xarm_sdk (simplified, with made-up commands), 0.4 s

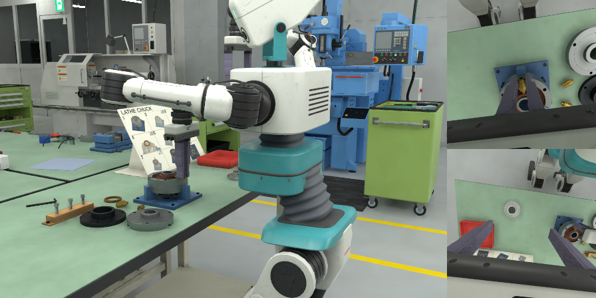R 325 -260 1172, 0 0 -100, 0 100 0, 128. L 361 49 896, 1 0 -100, -1 100 0, 17. Base. Camera -457 1191 1256, 49 -85 -20, -86 -50 0
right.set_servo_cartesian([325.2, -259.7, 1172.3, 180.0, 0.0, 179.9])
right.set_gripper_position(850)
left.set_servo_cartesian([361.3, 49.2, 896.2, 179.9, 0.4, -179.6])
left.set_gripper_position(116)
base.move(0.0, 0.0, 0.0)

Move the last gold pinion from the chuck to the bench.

right.set_servo_cartesian([325.3, -259.6, 1172.2, 180.0, 0.0, 180.0])
left.set_servo_cartesian([361.8, 49.5, 908.7, 179.8, 0.4, -179.6])
left.set_gripper_position(0)
base.move(-0.1, 0.0, 0.0)
